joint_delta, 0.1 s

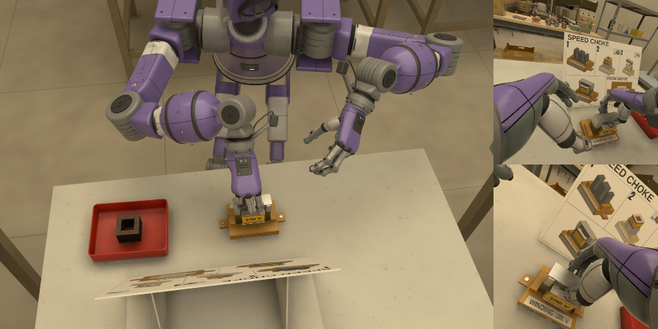R joints 120 17 -68 102 -129 95 -117, 565 44 90, 3 2 -100, 98 21 3, 21, tips 18 28 124, 29 63 125, 11 64 124, -10 43 55. L joints 130 83 -70 131 -94 54 -97, 486 176 186, 15 -70 -70, -98 -21 0, 68, tips 15 -5 125, 24 -88 125, 6 -88 125, -10 -40 66. Torso joints 254. Base. Camera 1174 85 1056, -60 -5 -80, -8 100 0

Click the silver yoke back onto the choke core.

R504499498496502498500485t504548474i491476490m494478490r500500500 L500499500497502500497501t500500500i500500500m500500500r500500500 B500500500
